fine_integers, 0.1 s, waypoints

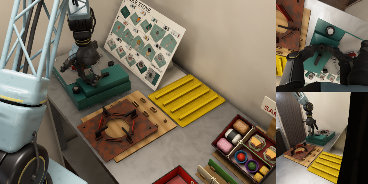R 607 269 114, 0 -1 -100, 6 100 -1, 24, tips 0 -26 176, 30 121 160, 0 21 178, -30 121 160. Camera -116 -457 969, 61 41 -68, 56 -83 1
60660,26946,11385,996,31380,-196,2403,0,-2587,17568,3034,12131,15972,0,2145,17766,-3034,12145,15963

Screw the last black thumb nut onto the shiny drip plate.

60663,26956,11580,1140,31356,-105,838,0,-1972,17311,3034,11606,16379,0,1026,17354,-3034,11623,16368
